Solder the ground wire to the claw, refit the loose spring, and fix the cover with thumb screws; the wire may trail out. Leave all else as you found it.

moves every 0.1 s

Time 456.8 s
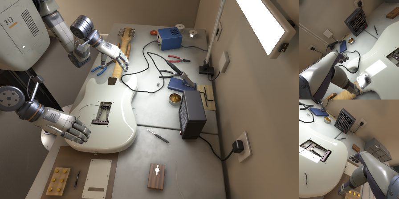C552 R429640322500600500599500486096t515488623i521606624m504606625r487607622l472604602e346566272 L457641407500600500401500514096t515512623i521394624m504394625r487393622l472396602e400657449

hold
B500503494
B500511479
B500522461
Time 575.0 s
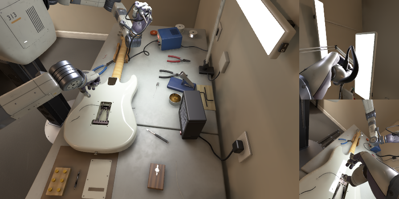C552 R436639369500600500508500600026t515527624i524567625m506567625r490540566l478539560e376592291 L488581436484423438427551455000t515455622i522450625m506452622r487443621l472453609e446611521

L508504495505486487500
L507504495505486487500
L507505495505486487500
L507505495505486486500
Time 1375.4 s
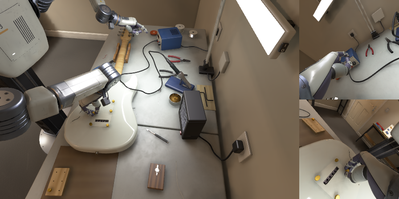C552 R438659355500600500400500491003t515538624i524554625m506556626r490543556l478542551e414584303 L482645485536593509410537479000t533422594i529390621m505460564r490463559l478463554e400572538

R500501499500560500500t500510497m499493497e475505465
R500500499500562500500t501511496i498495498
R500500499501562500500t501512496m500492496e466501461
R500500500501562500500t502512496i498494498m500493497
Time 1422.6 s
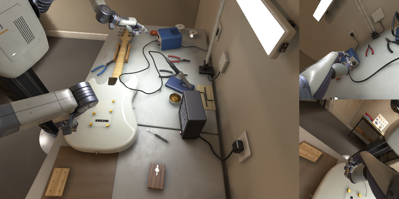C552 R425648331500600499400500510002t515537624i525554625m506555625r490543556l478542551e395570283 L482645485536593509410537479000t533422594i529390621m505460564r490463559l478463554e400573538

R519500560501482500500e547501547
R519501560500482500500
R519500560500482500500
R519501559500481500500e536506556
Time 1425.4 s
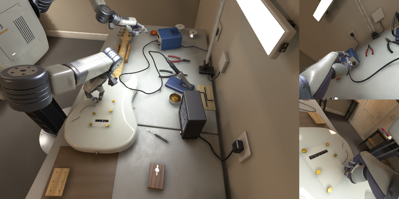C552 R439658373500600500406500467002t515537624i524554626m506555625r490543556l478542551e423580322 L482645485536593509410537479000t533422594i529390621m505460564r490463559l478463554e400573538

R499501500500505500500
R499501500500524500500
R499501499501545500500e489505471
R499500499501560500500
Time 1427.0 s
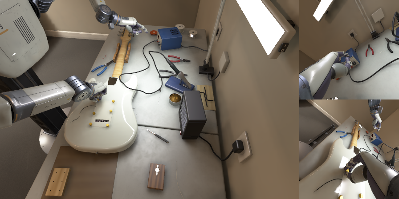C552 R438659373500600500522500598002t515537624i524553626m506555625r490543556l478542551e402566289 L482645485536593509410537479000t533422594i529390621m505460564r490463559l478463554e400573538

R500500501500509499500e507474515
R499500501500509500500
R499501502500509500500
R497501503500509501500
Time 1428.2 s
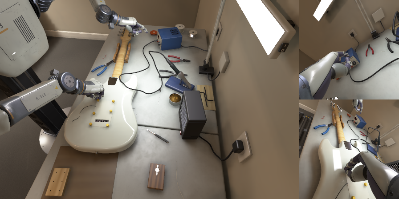C552 R437658375499600500570501572000t517544622i524552625m507557627r490543556l478542551e397579283 L482645485536593508410537479000t533422594i529390621m505460564r490463559l478463554e400573538

R504502494499555499500
R504503494499562499500i498493497e518544523
R503503493499564500500e526539535
R501503493499565500500e530537544
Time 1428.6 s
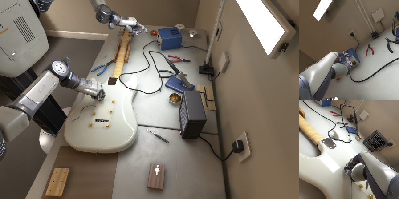C552 R439658375500600501600500507000t518544622i524552625m506558627r490543556l478542551e402595290 L482645485536593508410537479000t533422594i529390621m505460564r490463559l478463554e400573538

R500503494499564501500e529535550
R498503495498565501500e532519554
R497503496498564502500e534495553
R496503496498564502500e533476550
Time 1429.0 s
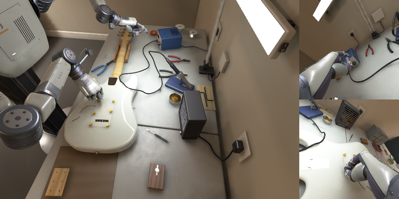C552 R440658374501600502574500432000t519544622i524553625m506557627r490543556l478542551e414602308 L482645485536593509410537479000t533422594i529390621m505460564r490463559l478463554e400573538

R496503497498564502500e528469544
R495502497498550502500e518476531
R494502498499528502500e509487517
R494502499
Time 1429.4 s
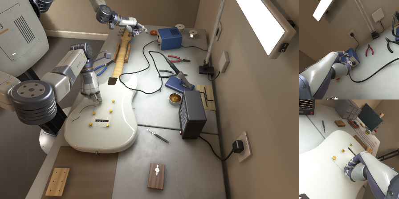C552 R440658373502600500519500402000t519544623i524553625m506557627r490543556l478542551e422593320 L482645485536593509410537479000t533422594i529390621m505460564r490463559l478463554e400573538

hold
hold
R494504501499499502500t497505498i499495498m500494497
R494505501499498502500t499501499i500498499m500498499e502494503
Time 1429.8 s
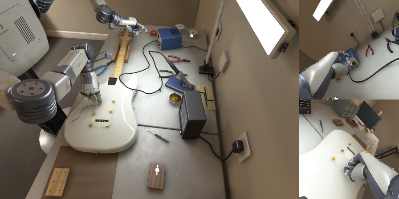C552 R440658373502600500517500401000t519544623i524553626m506557627r490543556l478542551e422593320 L482645485536593509410537479000t533422594i529390621m505460564r490463559l478463554e400573538

R494505500500497502500t500498500i500501500m500501500e502491503
R495504500500493502500t499496501i500503500m499503500e502487501
R496504500500476501500t498492501i500505499m499506499r500500501e500484495
R497504499499456501500t494485502i499506499m500506498r500497503l500499501e497478486
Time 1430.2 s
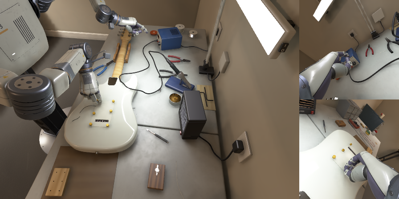C552 R439658373502600500528500404000t522544621i525558626m506561627r490543556l478542551e423588321 L482645485536593509410537479000t533422594i529390621m505460564r490463559l478463554e400573538

R497503499499442501500t492482503m501503499r500498506l501498505e492478476
R498500498499438501500t492485502r500499504l500499504
R499499499500439500500t497497501m500499500r500500503l500499503e483471464
R500499499500439500500t500503500r500500502l500500502
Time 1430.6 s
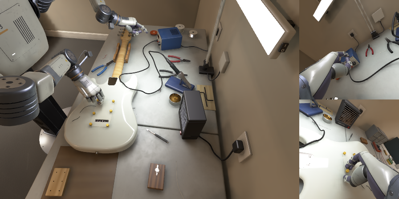C552 R439659373500600500586500449022t514526624i524562625m506564626r490540561l478540555e418579310 L482645485536593509410537479000t533422594i529390621m505460564r490463559l478463554e400573538

R499500500500439500500t501505500e474469459
R499500499500439500500r500500502l500500502
R500500499500439500500r500500502e472464468
R500499499500441500500r500500502l500500502e478459482
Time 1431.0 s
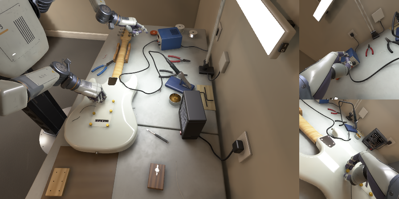C552 R438659373500600500597500524017t515530624i524562625m506563626r490540564l478540558e409567296 L482645485536593509410537479000t533422594i529390621m505460564r490463559l478463554e400573538

R501499499500441500500r500500502e487453500
R501499499500442500500l501500501
R502499498501453500500
R501499499501470500500
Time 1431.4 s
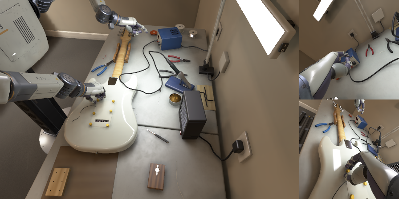C552 R438659373501600499557500582017t515530624i524562625m506563626r490540566l479540559e406551300 L482645485536593509410537479000t533422594i529390621m505460564r490463559l478463554e400573538

R501499500501481500500
R501500501500485500500
R502500500500485500500e505495511
R500500500500485500500
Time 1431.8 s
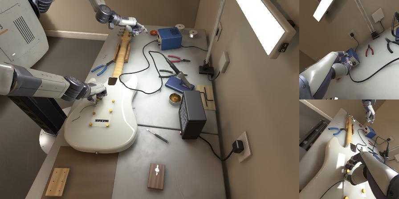C552 R438659373501600500537500593017t515530624i524562625m506563626r490540566l479540559e408547305 L482645485536593509410537479000t533422594i529390621m505460564r490463559l478463554e400573538

R500500498500484501500e501504498
R500501498499481501500
R501501500500469500500
R501500501500453499500e511517506
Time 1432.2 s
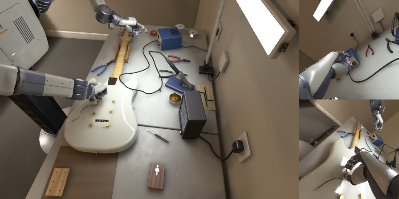C552 R438659373500600500512500599017t515530624i524562625m506563626r490540566l479540559e409549305 L482645485536593509410537479000t533422594i529390621m505460564r490463559l478463554e400573538

R501500502501442500500e514531503
R500500500500439500500e516541503
R500501499499439500500e518541510
R500500498499440500500e519540518
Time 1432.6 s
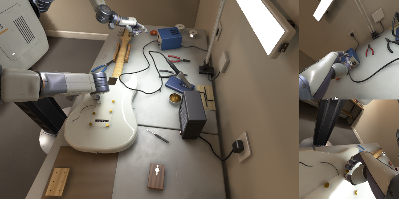C552 R439659373501600500441500581017t515530624i524562625m506563626r490540566l479540559e414561307 L482645485536593509410537479000t533422594i529390621m505460564r490463559l478463554e400573538

R500500500499439500500e519542523
R500500500499440501500e517534527
R500500500499439500500e517526533
R500500501499439500500
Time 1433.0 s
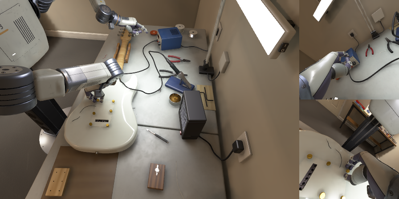C552 R439659372501600500401501515017t515530624i524562625m506563626r490540566l479540559e421574316 L482645485536593509410537479000t533422594i529390621m505460564r490463559l478463554e400573538

R499500502499439500500
R499500502499439500500
R498500501499439501500e507501525
R499499501499442501500e504505515
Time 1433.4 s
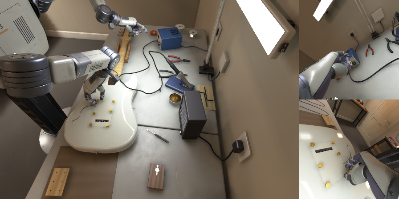C552 R439659373501600500419501442017t515530624i524562625m506563626r490540566l479540559e425574328 L482645485536593509410537479000t533422594i529390621m505460564r490463559l478463554e400573538

R499500501500460500500
hold
hold
R499500500499500500500
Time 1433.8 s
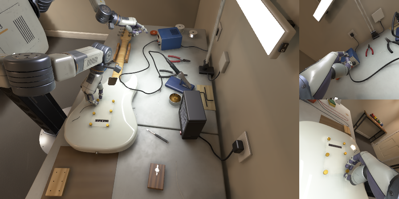C552 R439659373501600500444501417017t515530624i524562625m506563626r490540566l479540559e425575329 L482645485536593509410537479000t533422594i529390621m505460564r490463559l478463554e400573538

hold
hold
R500500500500499500500t500505500i500496500m500494500
R501499500
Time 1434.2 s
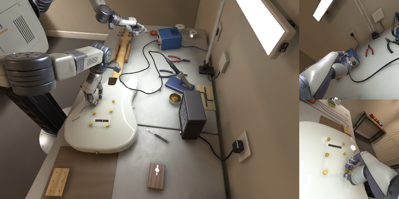C552 R439659373501600499444500417015t515532625i524562625m506562626r490540566l479540559e425575330 L482645485536593509410537479000t533422594i529390621m505460564r490463559l478463554e400573538

R501499500500498500500t500505500i500495500m500494500e500504499
R500499500500497500500t500505500i500495500m500494500e499507495
R500500500t500505499i500495500m500494499
R500500500500494500500t500500499i500495500m500499499
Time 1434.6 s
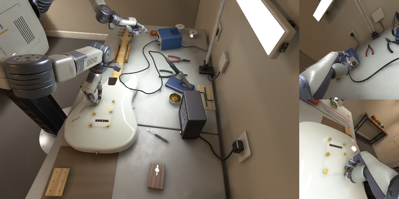C552 R439659373501600500447500415005t515535625i524555626m506555626r490540566l479540559e425577329 L482645485536593509410537479000t533422594i529390621m505460564r490463559l478463554e400573538

R500500500500479500500t500503499i500499500m500498499e500498500
R500501501500460500500t501509498i499498499m500495498r500500499
R500500501500448500500t501514496i499497498m500493497r500500497l500500498
R500500501500448500500t501516495i498494497m499492496
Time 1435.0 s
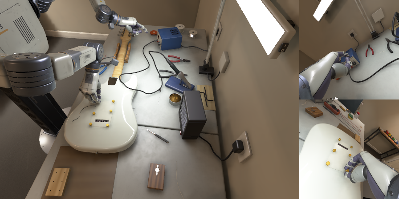C552 R439659373500600500486500401003t516537625i524555626m506555626r490540565l479540559e425575329 L482645485536593509410537479000t533422594i529390621m505460564r490463559l478463554e400573538

R500500500500464500500t500514495r500500497l501500497
Rr500500497
Rm500493497l501500498
Rt499509497i499496499m501495498r500500497l500500498
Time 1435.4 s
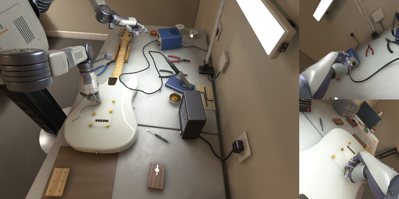C552 R439659373500600500518500402002t516538624i523555625m505554625r491540561l479540555e425571329 L482645485536593509410537479000t533422594i529390621m505460564r490463559l478463554e400573538

Rt498509497l500500498
R500500500500500500500t499505499i500498499m500497499r500500499l500500499
R500500500500499500500t500501500i500500499m499499500r500500502l500500501
R500500500500498500500t500499500i500502500m499502500r500500502
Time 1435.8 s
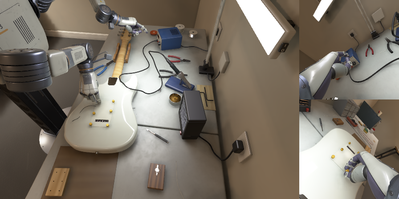C552 R439659373500600500518500402004t516536625i524555625m506555626r491540560l479540554e425571329 L482645485536593509410537479000t533422594i529390621m505460564r490463559l478463554e400573538

R500500500500497500500t500497499i500504500m499504499
R500500500500486500500t500494499i500506500m500508499r500500502l500500502
R500500499500466500500t499494499i500506500m500508499l500499502
R499500499500448500500t499497500m501504500r500500502l500499502e493491479
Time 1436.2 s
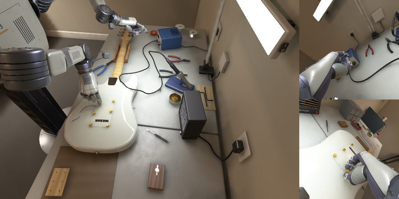C552 R439659374500600500536500407016t516531624i524562625m505562625r491540562l479539556e424569328 L482645485536593509410537479000t533422594i529390621m505460564r490463559l478463554e400573538

R499500499500441500500i500501500r499500502l500500502e488509458
R498500500500440500500e481526441
R500500499500439500500r500500502l500500502e475517439
R500500499500439499500
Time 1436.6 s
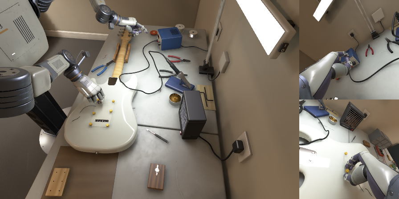C552 R438659373500600500591500458018t515530624i524563625m506563625r490540565l478539559e418574310 L482645485536593509410537479000t533422594i529390621m505460564r490463559l478463554e400573538

R500499500500439499500
R499500500500439500500e467483456
R500500499500439501500e464491454
R501500498501441500500
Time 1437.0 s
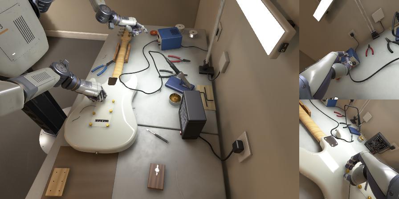C552 R438659373500600498594501534018t515530624i524563625m506563625r491540565l478539559e407568294 L482645485536593508410537479000t533422594i529390621m505460564r490463559l478463554e400573538

R501499499502445500500e488463497
R501499500501451500500
R502499500501464500500
R502499500500477500500
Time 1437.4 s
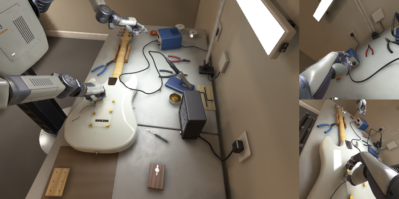C552 R438659373501600499555500583018t515530624i524563625m506563625r491540565l478539559e405553297 L482645485536593509410537479000t533422594i529390621m505460564r490463559l478463554e400573538

R501500499501486501500
R502499500501488500500
R501500500500490500500
R500500501500492500500
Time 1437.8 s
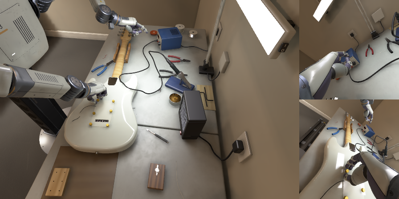C552 R439659373501600500540499592018t515530624i524563625m506563625r491540565l478539559e407547304 L482645484536593509410537479000t533422594i529390621m505460564r490463559l478463554e400573538

R500500501500495500500e502497506
hold
R500500500500499500500
hold
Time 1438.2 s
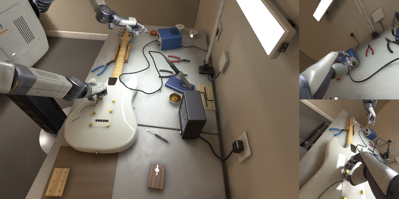C552 R439659373501600501536499593018t515530624i524563625m506563625r491540565l478539559e408546306 L482645485536593509410537479000t533422594i529390621m505460564r490463559l478463554e400573538

hold
R500500501500499500500t500502500i500498500m500498500
R500500501500498500500t500504500i500496500m500495500
R500500501500497500500t500504500i500496500
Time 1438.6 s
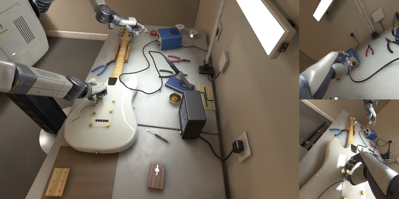C552 R438659373501600500534499594014t515532624i524561625m506561625r491540565l478539559e408546306 L482645485536593509410537479000t533422594i529390621m505460564r490463559l478463554e400573538

Rt500504500i500496500m500495500e500503497
R500500501501498499500t500499500i500496500m500495500
R500500501501498499500i500495500m500495500
Ri500495500m500495500
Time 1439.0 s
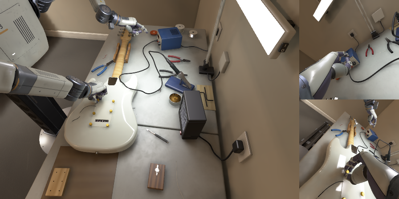C552 R438659374502600501532498595008t515532624i524556625m506555625r491540565l478539559e408547305 L482645485536593509410537479000t533422594i529390621m505460564r490463559l478463554e400573538

Ri500495500m500499500
Rt500505499i499500499m500499499
Rt500509498i499499499m500497498r500501498l501501498
Rt500507498i499500499m500498498r500500497
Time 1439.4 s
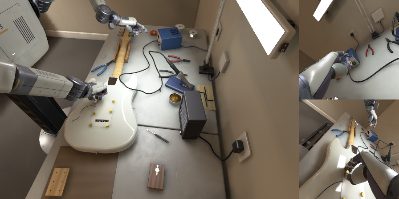C552 R438659374502600501531499595005t515533624i523553625m506554625r491540565l479539559e408547306 L482645485536593509410537479000t533422594i529390621m505460564r490463559l478463554e400573538

Rt500507498m500497498l501500497
Rt501508498i499498499m500496498r500500497l500500498
R500500501500499500500t500504499i500499499m500498499r500500499l500500499
R500500501500498500500t500499500i501500500m500500501r500500501l500500501
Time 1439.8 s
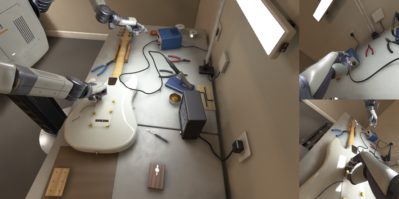C552 R438659374502600501531498595005t515533624i523553624m507554625r491540562l479540556e408547306 L482645485536593509410537479000t533422594i529390621m505460564r490463559l478463554e400573538

R500500501500498500500t500498500i500502500m500502500
R500500501500498500500t500496500i500505501m500505500
R500500501500498500500t500496500l500500501
hold
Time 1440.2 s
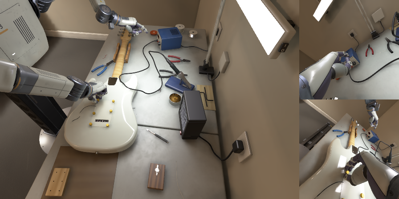C552 R438659374502600501528498596013t515529624i523557625m507558625r491540563l479539557e409547306 L482645485536593509410537479000t533422594i529390621m505460564r490463559l478463554e400573538

Rt500501500i500505500m500504500r500500501l500500501
Rt500503500r500500502l500500501
Ri500504500l500500501
Rr499500502l500500501
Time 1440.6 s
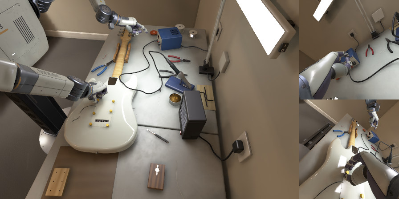C552 R439659374502600501528499596017t515530624i523562625m507562625r491540565l479539559e409547307 L482645485536593509410537479000t533422594i529390621m505460564r490463559l478463554e400573538

hold
Ri500496500m500495500
R499500501500499500500
R498500502500498500500i500496500m500495500
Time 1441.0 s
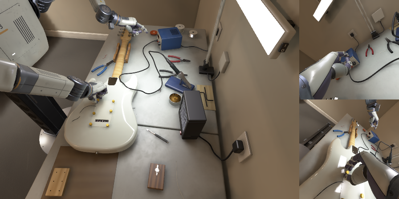C552 R438659374502600501527498596014t515530624i523559625m507559625r490540566l478539559e409547307 L482645485536593509410537479000t533422594i529390621m505460564r490463559l478463554e400573538

R498500502500497500500i500496500m500495500
R499500502500497500500i500496500m500495500
R500500501500497500500i500495500m500495500
R500500501i500495500
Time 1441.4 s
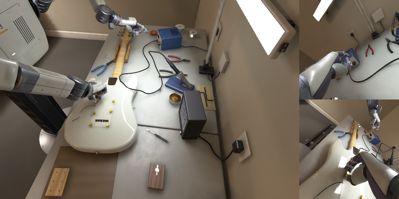C552 R438659375502600501524498597009t515529625i523555625m507553626r490540566l478539559e409546307 L482645485536593509410537479000t533422594i529390621m505460564r490463559l478463554e400573538

Rt500504499i500500499m499499499
R500500501501499499500t501510498i499499499m499497498r500501499l501500499
Rt501514496i499498498m499495497r500500497l501500497
hold
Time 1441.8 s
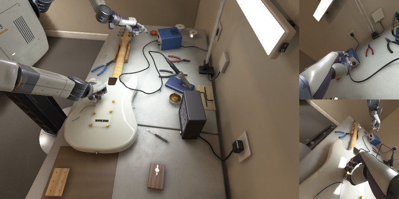C552 R438659375502600502522498597006t515531625i523552624m506552625r490540565l479540558e409547307 L482645485536593509410537479000t533422594i529390621m505460564r490463559l478463554e400573538

R500500501t501514496i500497499r500500497l501500497
Rm500494497r500500497
Rl500500498
R500500501t500513496r500500497l500500498
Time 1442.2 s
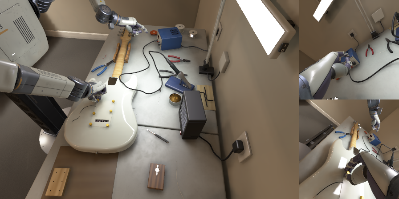C552 R438659375502600502522498597004t516531624i523549623m507552625r490540561l479540555e409547307 L482645485536593509410537479000t533422594i529390621m505460564r490463559l478463554e400573538

Rl500500498
Rm499495497r500501497l500501498
R500500501l500501498
Rt500508498m500497498r500500499l500500499
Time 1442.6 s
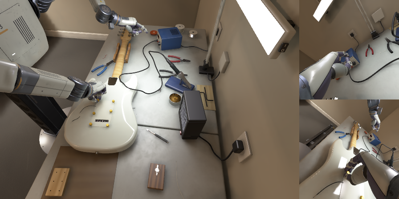C552 R438659374502600502522498597004t516532624i523549623m506552625r490540558l478541552e409547307 L482645485536593509410537479000t533422594i529390621m505460564r490463559l478463554e400573538

R500499502500499500500t500501500m500499500r500499501l500499501
R500499503500498500500t500498500i500502500m500501500
R500499503500498500500t500496500i500504500m500504500
R500500502500498500500t500497499i500505500m500505500
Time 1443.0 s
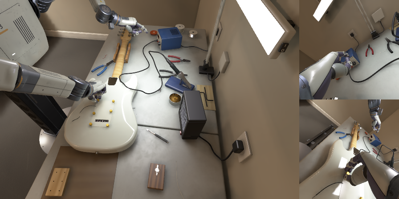C552 R438659375502600502520498598009t515528625i523551623m506554625r490539559l478540553e409547307 L482645485536593509410537479000t533422594i529390621m505460564r490463559l478463554e400573538

hold
hold
hold
hold
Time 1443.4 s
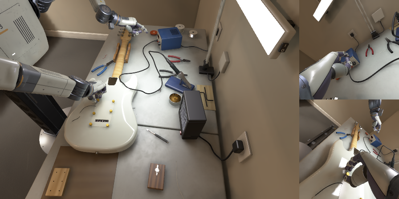C552 R438659375502600502519498598015t516526624i523554623m506558625r490539559l478540553e409547308 L482645485536593509410537479000t533422594i529390621m505460564r490463559l478463554e400573538

hold
R501500501500499500500t499505501i501501502m500495500r500501507l501499506
hold
R501499501501499501500t499500500i501499501m500495500
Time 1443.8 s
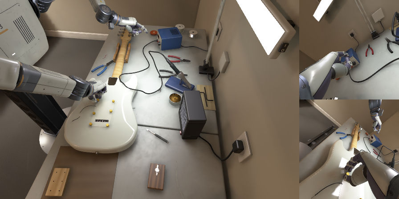C552 R438659375502600502519498598013t515527625i524555625m506554625r490540564l479539558e410546308 L482645485536593509410537479000t533422594i529390621m505460564r490463559l478463554e400573538

R501499502501501502500t500500499i500496500m500496500
R501499502501501502500i500496500
Rt500506499i500501500m500500499
Rt500511498i499500499m500499498r500500499l500501499
